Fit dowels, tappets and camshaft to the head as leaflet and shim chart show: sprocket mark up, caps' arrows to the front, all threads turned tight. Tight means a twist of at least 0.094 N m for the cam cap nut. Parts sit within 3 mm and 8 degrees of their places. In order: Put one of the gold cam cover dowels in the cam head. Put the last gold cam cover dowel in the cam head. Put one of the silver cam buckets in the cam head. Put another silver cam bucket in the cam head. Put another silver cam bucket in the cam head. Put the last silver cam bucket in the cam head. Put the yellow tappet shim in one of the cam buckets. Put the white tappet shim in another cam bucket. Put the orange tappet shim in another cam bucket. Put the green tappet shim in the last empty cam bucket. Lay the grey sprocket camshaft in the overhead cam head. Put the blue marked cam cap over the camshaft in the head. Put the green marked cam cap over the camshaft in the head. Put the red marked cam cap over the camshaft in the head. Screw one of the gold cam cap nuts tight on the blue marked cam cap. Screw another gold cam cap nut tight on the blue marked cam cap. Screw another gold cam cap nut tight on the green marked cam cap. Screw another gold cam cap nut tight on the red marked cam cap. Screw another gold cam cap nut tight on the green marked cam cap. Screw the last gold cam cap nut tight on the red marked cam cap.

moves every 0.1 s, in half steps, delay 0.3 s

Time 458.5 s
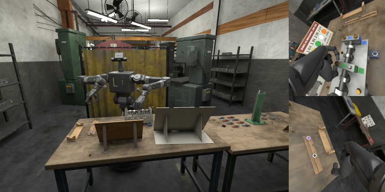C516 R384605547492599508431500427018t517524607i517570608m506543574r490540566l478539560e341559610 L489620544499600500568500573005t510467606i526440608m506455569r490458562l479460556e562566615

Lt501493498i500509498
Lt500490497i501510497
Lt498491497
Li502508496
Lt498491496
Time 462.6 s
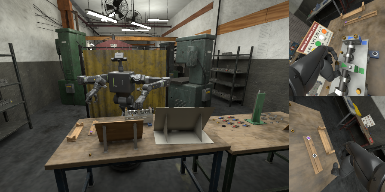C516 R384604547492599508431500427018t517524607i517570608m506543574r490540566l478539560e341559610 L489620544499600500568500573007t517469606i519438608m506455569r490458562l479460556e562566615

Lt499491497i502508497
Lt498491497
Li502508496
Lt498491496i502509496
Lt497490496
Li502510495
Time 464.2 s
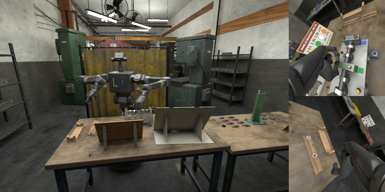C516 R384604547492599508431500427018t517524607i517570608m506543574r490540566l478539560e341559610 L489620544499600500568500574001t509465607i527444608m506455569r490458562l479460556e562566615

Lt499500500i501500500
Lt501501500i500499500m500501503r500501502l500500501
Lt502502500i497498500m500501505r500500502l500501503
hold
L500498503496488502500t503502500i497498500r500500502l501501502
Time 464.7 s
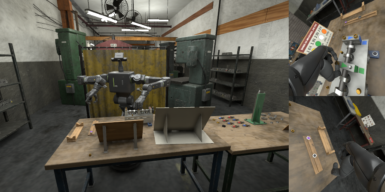C516 R384604547492599508431500427018t517524607i517570608m506543574r490540566l478539560e341559610 L489620544499600500568500573006t513468607i523439608m506455569r490458562l479460556e562566615

L502500504489468504500i498499500
L502500507489452504500
L500498507495444504500r500501501
L498498503499442502500
L497498500500442500500
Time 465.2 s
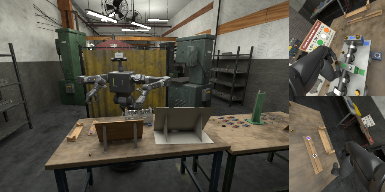C516 R384605547492599508431500427018t517524607i517570608m506543574r490540566l478539560e341559610 L490621544498600496556505582010t518471607i518436608m506456574r490459565l479461559e563564617

L499496502498454499500t500495500i501505500
L499496502498476499500
Li501505500
Lt500498500i501505500
Lt500503500i501505500
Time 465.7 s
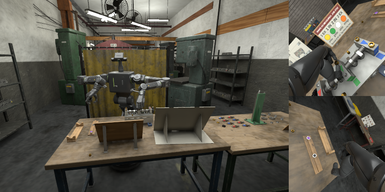C516 R384605547492599508431500427018t517524607i517570608m506543574r490540566l478539560e341559610 L490621544499600494517506598009t518470607i518437608m506456574r490460566l479461559e561568614

Lt500497497i500506496m500500499r500500499l500500499
Lt501489493i502511492m500500497r500500497l500500498
Lt502483491i503515489l500500497
Lt502485492m500500497r500500497
Lt501483491i502517489m500500497r500500497l501499497
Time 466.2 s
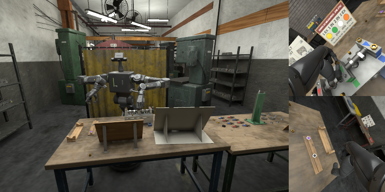C516 R384605547492599508431500427018t517524607i517570608m506543574r490540566l478539560e341559610 L490621544500600494514506599003t518467606i518443608m506456573r490460565l479461559e561569613

L498496503500508500500m500500497
L498498503500524500500m500500497r499500497l501499498
L498498503499536502500m500500497l500500498
L498498503499542502500t502483490m500500497r500499497l500500498
L498498503500542500500
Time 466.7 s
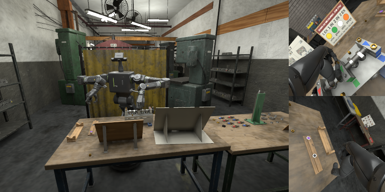C516 R384605547492599508431500427018t517524607i517570608m506543574r490540566l478539560e341559610 L490621544500600494518506598002t518466606i519443608m507456568r491460561l479460555e562568614

L498498503498542499500m500500497r500499498l500499498
L498498503498542499500
L498498503500542500500
L496498502500542500500m500499499r499499499l500499499
L496498502499540502500
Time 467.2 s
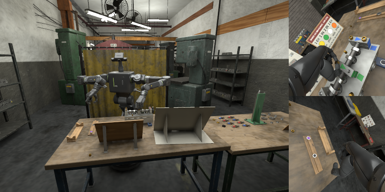C516 R384605547492599508431500427018t517524607i517570608m506543574r490540566l478539560e341559610 L490621544497600494551506586002t518466606i519442608m507456564r490459557l479459552e563563618

L496498505499540502500
L496498505500542500500
L495498504500534500500
L496498505500518500500
hold
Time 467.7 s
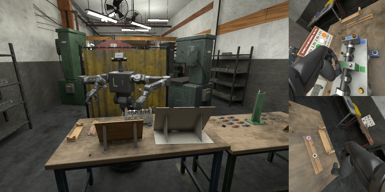C516 R384605547492599508431500427018t517524607i517570608m506543574r490540566l478539560e341559610 L490620544495600495575507566003t520466606i519442609m507455562r490458556l478458551e563564617

L498498503498502499500
hold
Lt498487493i502515491r500499500
Lt499495498i500505497
Lt500501500i499500500r500501500
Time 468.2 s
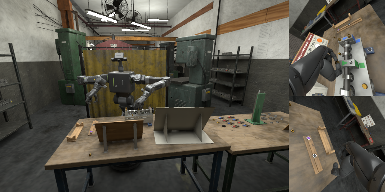C516 R384605547492599508431500427018t517524607i517570608m506543574r490540566l478539560e341559610 L489620544495600496584507553003t521467607i519442609m507455562r490458556l478458551e563566616

Li499499500r500501500
L499500502500496500500t501502500i500498500
L500498503500476500500t500503501i500497500
L500498503500454500500t500506501i500493499m500501502r500500501l500501501
L499496504500442500500t498504500i499495499m500501506r500501504l500501503
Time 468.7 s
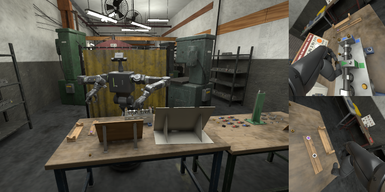C516 R384605547492599508431500427018t517524607i517570608m506543574r490540566l478539560e341559610 L489620544495600496584507553005t520468607i519441609m507455562r490458556l478458550e562566616

L499498504500438500500l501503504
L499498504500438500500t497500499i499500499m500500506r500501507l501502505
L499496502500438500500t499499499m500500506
L499496502500438500500t499498500r500500504
L499496502497442500500m500500503r500500502l500500502
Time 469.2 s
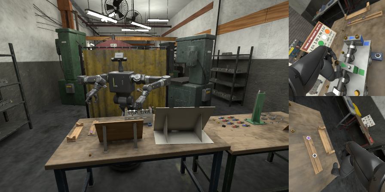C516 R384604547492599508431500427018t517524607i517570608m506543574r490540566l478539560e341559610 L490621544497600495554506584012t519473607i518435608m507456568r490459560l478461554e563564618

L499496502497462500500r500500502
Ll501500502
hold
Ll500500501
hold
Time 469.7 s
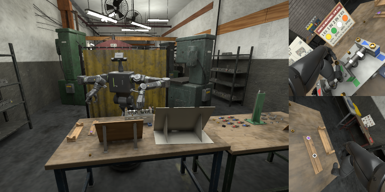C516 R384605547492599508431500427018t517524607i517570608m506543574r490540566l478539560e341559610 L490621544499600493514507599010t517471607i517435608m507456574r490460566l478461558e561569614

hold
hold
L498500503
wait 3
Lt500495500i500505500
hold
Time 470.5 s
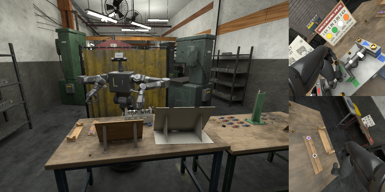C516 R384605547492599508431500427018t517524607i517570608m506543574r490540566l478539560e341559610 L490621544499600493514507599010t517471607i517435608m507456574r490460566l478461559e561569613

Li500505500
Lt500501500i500505500
Lt500503500i500501500
Lt501496497i501506497m500500499r500500498l501499499
Lt501489494i502510493m500500497r500500497l501499497
Lt501494497i501506496r500500497
Lt501493497i502508496m500500497r500500497l501500497
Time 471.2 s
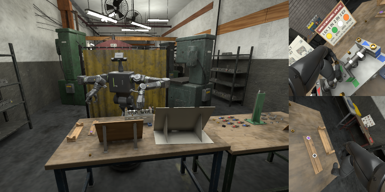C516 R384605547492599508431500427018t517524607i517570608m506543574r490540566l478539560e341559610 L490621544499600493514507599005t517468607i518440608m507456574r490460566l478461559e561569613

Lm500500497r500500497
L499496504500508500500m500500497r500500497l500500498
L498498503500524500500i501509496m500500497r500500497l500500498
L498498503501536498500t501492496i501510495m500500497l500500498
L498498503500540500500t501491495i502511494m500500497r500499497l500499498
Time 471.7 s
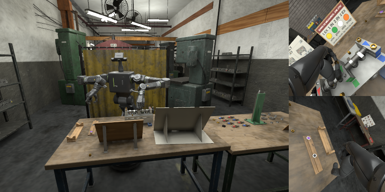C516 R384605547492599508431500427018t517524607i517570608m506543574r490540566l478539560e341559610 L490621544499600493514507599002t518466606i519441608m507456569r490460561l479460555e561569614

L498498503500542500500t501490495m500500497l500499498
L498496503500542500500t501488494i502513492
L499496502500540500500t501487494i501514491m500499498r500499499l500499499
L499496502499540502500t501486493i502515490
L499498502499542502500t501485491i504516489r500499499
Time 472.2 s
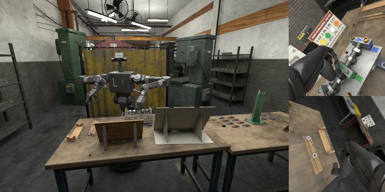C516 R384605547492599508431500427018t517524607i517570608m506543574r490540566l478539560e341559610 L490621544498600494545506589001t519465605i521442608m507456564r490459557l478459552e563564617

L499498502500542500500r499499499
L499498502498540499500
L496498502498540499500i504517489r500499499
L498498503498534499500
L498498503
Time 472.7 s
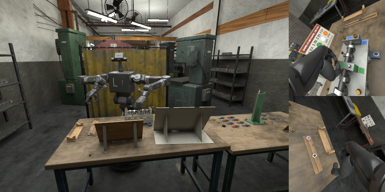C516 R384604547492599508431500427018t517524607i517570608m506543574r490540566l478539560e341559610 L490621544495600496571506570002t521465606i518441608m507455563r490458556l478458551e563564618

L499498502499506502500
hold
hold
Lt498488494i503513491
Lt499496498i501505497
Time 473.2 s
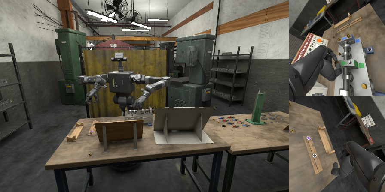C516 R384605547492599508431500427018t517524607i517570608m506543574r490540566l478539560e341559610 L489621544494600496585507553002t521466606i518441608m507455563r490457556l478458551e563566616

Lt500501500i500499500
L499498502500498500500t500502500
L500498503500476500500t500503501i500498500
L500498503500454500500t500503500i500498500
L499496504500442500500t500504500i499496500
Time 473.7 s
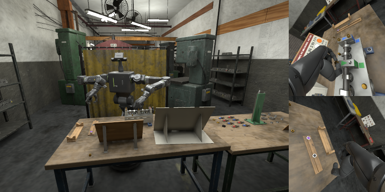C516 R384605547492599508431500427018t517524607i517570608m506543574r490540566l478539560e341559610 L489621544494600496585507553003t521466606i518441608m507455563r490457556l478458551e563566616

L498498506500440500500t500504501
L498498506500438500500t499501500i499497500m500501503r500501502l500501501
L498498503500436500500t498500500i500499499m500501506l501502503
L499498502500436500500t498499500
L499496502500442500500r500501502
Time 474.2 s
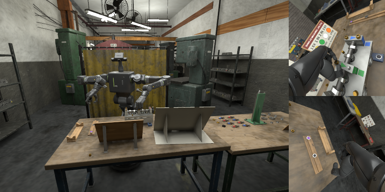C516 R384604547492599508431500427018t517524607i517570608m506543574r490540566l478539560e341559610 L490621545497600495551506586011t521471606i517436609m507455563r490458556l478459551e563563618

L499496502498462499500l500500501
Lm500500501r500500503l500500502
L499498502t499500500m500500503r500500504
L499498502500500500500m500500504l500500502
Lm500500504r499500503l500500502
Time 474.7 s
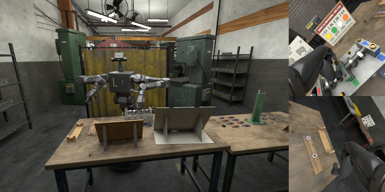C516 R384605547492599508431500427018t517524607i517570608m506543574r490540566l478539560e341559610 L490621545500600493514507599009t519470606i518435608m507456569r490459560l478460555e561569614

Lt499495500i500505500r500501504l501500504
Lr500501503
Li501505500
Lt500503500i501505500
Lt501499498i501503498
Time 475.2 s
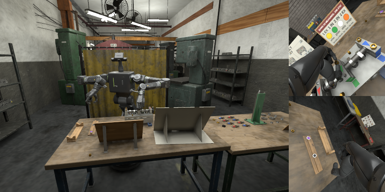C516 R384605547492599508431500427018t517524607i517570608m506543574r490540566l478539560e341559610 L490621544500600493514507599004t518467606i518439608m507456574r490460566l479461559e561569613

Lt501492496i501509495m500500498r500500498l500500498
Lt502485493i503514491m500500497r500500497
Lt501489495i502511494m500500497r500500497l501500497
Lt501489495i502512494m500500497r500500497
Lt501488494i503513493m500500497r500500497l501500498
L498498503500508500500m500500497r500500497l500500498
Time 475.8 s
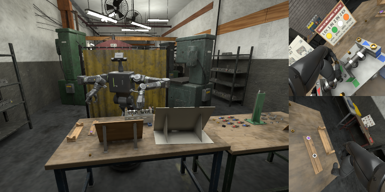C516 R384605547492599508431500427018t517524607i517570608m506543574r490540566l478539560e341559610 L490621544500600493514507599002t518466606i518441608m507456571r490460564l479461558e561569613

L498498503500524500500m500500497r500500497l500500498
L499498502500536500500t502487493i497513492m500500497r500500497l500500498
L499496502500540500500t502489495i496511494m500500497r500499497l500499498
L500496500500542500500t502488494i496512493m500500497l500499498
L500498500500540500500t503486493i498514491m500499498l500499498
